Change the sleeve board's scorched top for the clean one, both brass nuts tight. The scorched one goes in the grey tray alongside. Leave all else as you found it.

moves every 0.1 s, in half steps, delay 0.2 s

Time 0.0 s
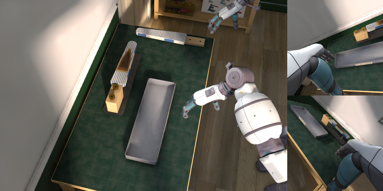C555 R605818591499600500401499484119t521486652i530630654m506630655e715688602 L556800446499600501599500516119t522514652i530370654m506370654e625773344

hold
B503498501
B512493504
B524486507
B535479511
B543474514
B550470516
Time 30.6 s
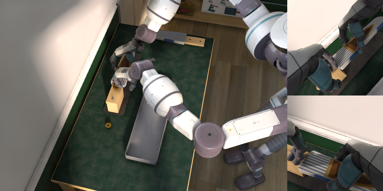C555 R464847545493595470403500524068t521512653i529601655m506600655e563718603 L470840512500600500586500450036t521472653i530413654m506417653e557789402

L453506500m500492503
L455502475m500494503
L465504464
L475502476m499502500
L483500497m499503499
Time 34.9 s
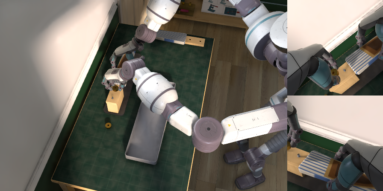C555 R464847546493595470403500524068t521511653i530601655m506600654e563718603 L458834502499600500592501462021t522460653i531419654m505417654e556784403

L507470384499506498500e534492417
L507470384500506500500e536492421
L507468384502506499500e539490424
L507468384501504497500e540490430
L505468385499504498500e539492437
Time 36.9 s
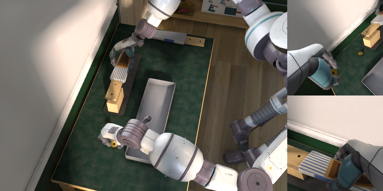C555 R464838546493595470403500524068t521512653i529601655m506600655e567712602 L463811411500600500586500449021t522460653i531420654m505417654e586778350

R517480474e510504517
R531480450e508502512
R547488427e499500498
R557492406e491502491
R564498397e482524500
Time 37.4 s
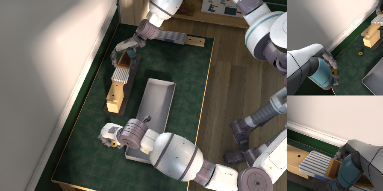C555 R467836540492595470403500524068t521512653i529601655m506600655e568713605 L463811412500600500586500449021t522460653i531420654m505417654e586777351

R566512396
R563528404
R560542403
R560550403499500498500e440526438
R558554404e436526426
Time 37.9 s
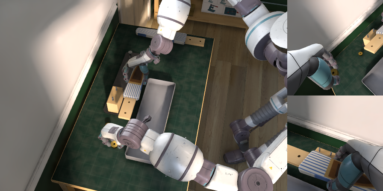C555 R484838513492595471403499525068t521512653i529601655m506600655e562717602 L463811411500600500586500449021t522460653i531420654m505417654e586777351

R559552405e437546433
R555550414t504536495m500488497e441580464
R548544429e449600486
R531534450e463592497
R520526468e477568498
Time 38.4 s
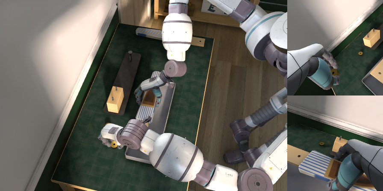C555 R500852487492595471403500525068t521512653i529601655m505600655e545730586 L463811411500600500586500449021t522460653i531420654m505417654e586778351

R511514486e490538502
hold
hold
hold
R498512501e498526510
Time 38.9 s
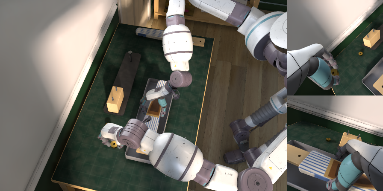C555 R505858480492595471403500525068t522512653i529601655m505600654e539745585 L463811411500600500586500449021t522460653i531420654m505417654e586777351

R496526500e494550516
R496538502t502536494e492550506
R496540500498498501500
R503538501
R502524499
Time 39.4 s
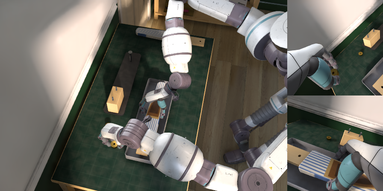C555 R504863480493595470403500525068t522512653i529601655m505600654e538752587 L463810411500600500586500449021t522460653i531420654m505417654e586777350

R500516500
R500512500
hold
R501508502
hold
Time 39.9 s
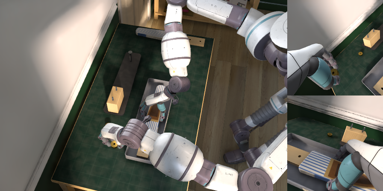C555 R504870479492595470403500524068t522512653i529601655m505600654e536757586 L463810411500600500586500449021t522460653i531420654m505417654e586777351

hold
R500498500500500500500
Rt501536494
R498500501
hold
hold
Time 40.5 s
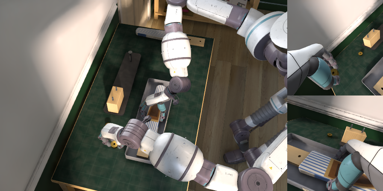C555 R504870479491595470403499524068t521512653i529601655m505600654e536757586 L463811411500600500586500449021t522460653i531420654m505417654e586778351

R500500500
R500498500
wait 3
R501504502t502530496i500481497m501490498
R503508501501498497500t501513499i500492499m500496499
R503508501t500499500i500501500m499500500
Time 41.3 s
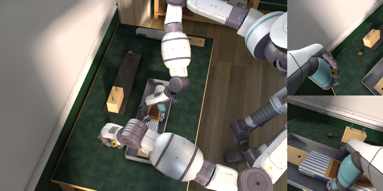C555 R504870480492595470403499524068t521512653i529601655m505600654e536757586 L463811411500600500586500449021t522460653i531420654m505417654e586777351

Rm499501500
Ri500501500
R500504500t500501500i500501500m500502501
R500488500499502498500t500499500i500502500m500503501
R500468500t500496500i500506500m500508501
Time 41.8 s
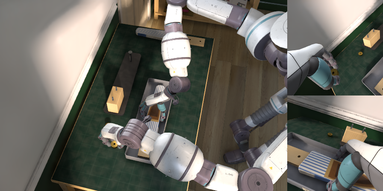C555 R504870480492595471403499523072t521509653i529602655m505601653e536757586 L463811411500600500586500449021t522460653i531420654m505417654e586777350

R500454500t501493500i500508500m500510501
R501452502t501492500i500510500m500511501
R505456511500498500500i500508500m500508500
R505460524500494500500
R507472552499484498500
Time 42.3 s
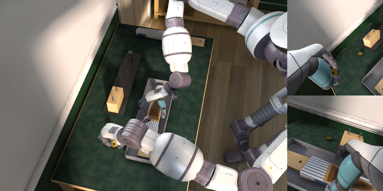C555 R504860480492595470403499524092t521501653i529613655m505614655e538752588 L463811411500600500586500449021t522460653i531420654m505417654e586777351

R512484581499476498500
R517494605500470500500
R520500617500466500500
R519502619497466499500
R519502615497468499500 Lt502478493i498517495m501510497
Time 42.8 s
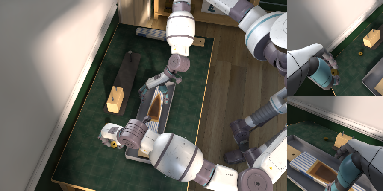C555 R507855500498595470400500504097t521499653i529616655m505616654e554749611 L463811411500600500586500449021t522460653i531420654m505417654e586778350

R517504601500470500500
R514504584500474500500e608554577
R510502577502478499500e606580569
R509502575502478499500e605604558
R511502570500478500500e601618545
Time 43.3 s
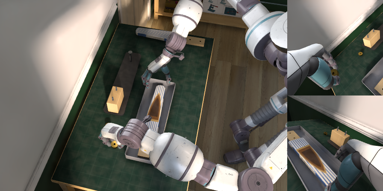C555 R512856527507595470403499477097t521499653i529616655m505616654e587760641 L463811411500600500586500449021t521461653i529420654m506418654e586778350

R511504570500478500500e596622530
R512504576500476500500e590614517
R513502587500474500500
R516504599502472499500
R517504609502468499500
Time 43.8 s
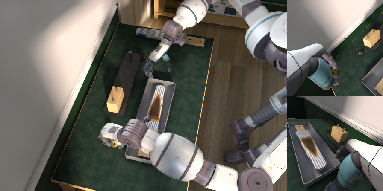C555 R516857548513595471410499457097t521499653i529616655m505616654e614792652 L463810411500600500586500449021t521461653i529420654m506418654e586778350

R518504618502464499500
R518504622502464499500
R518504622504464498500
R518504622504464498500e506502499
R517504620504464498500e496492502
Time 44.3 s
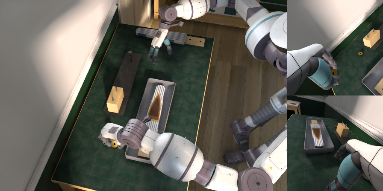C555 R521858579520595476427498431097t521499653i529616655m505616654e632811651 L463811411500600500586500449021t521461653i529420654m506418654e586778350

R518504622504464498500e488486503
R518504622504464498500e480478505
R517504620505464497500
R517502616505464497500
R515502601505470497500e469452510
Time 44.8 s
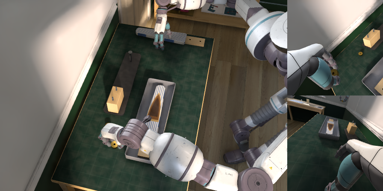C555 R527859611526595484454497411097t521499653i529616655m505616654e633811650 L463810411500600500586500449021t521461653i529420654m506418654e586778350

R512504581505476497500
R508508554505482497500
R504510531
R501508515503496496500
hold
